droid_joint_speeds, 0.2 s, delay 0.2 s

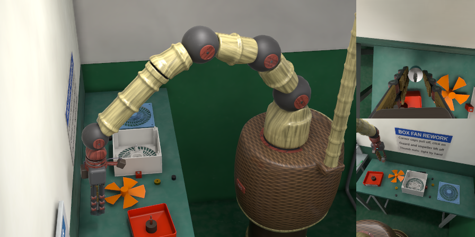R joints 1 36 24 71 0 44 7, 745 -6 113, 8 -1 -100, -13 -99 0, 37. Torso joints 250. Base. Camera 961 1228 1344, -31 -75 -59, -92 38 0

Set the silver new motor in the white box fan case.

[0.36, -0.30, 0.13, 0.33, 0.14, -0.09, -1.49, 0.78, 0.000, 0.000, 0.000, 0.00]
